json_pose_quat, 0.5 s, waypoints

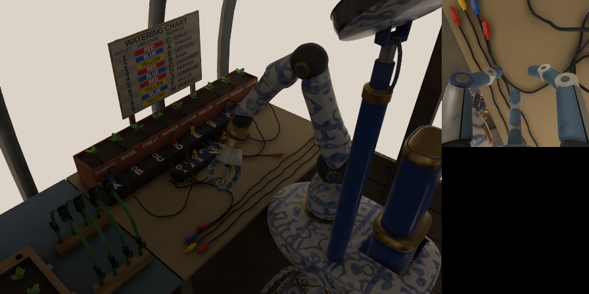R 377 163 86, 0 41 -91, 59 -74 -33, 44, tips 0 -30 147, 26 15 147, -26 15 147. Base. Camera -322 887 1037, 55 -57 -62, -73 -68 -1
{"arm": {"position": [0.377, 0.163, 0.086], "rotation": [0.197, -0.929, -0.305, -0.067], "gripper": 0.044, "thumb": [0.000, -0.030, 0.147], "index": [0.026, 0.015, 0.147], "middle": [-0.026, 0.015, 0.147]}, "base": [0.000, 0.000, 0.000]}

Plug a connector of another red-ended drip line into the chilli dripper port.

{"arm": {"position": [0.357, 0.213, 0.086], "rotation": [0.300, -0.954, -0.012, -0.009], "gripper": 0.043, "thumb": [0.000, -0.029, 0.147], "middle": [-0.025, 0.015, 0.147]}}
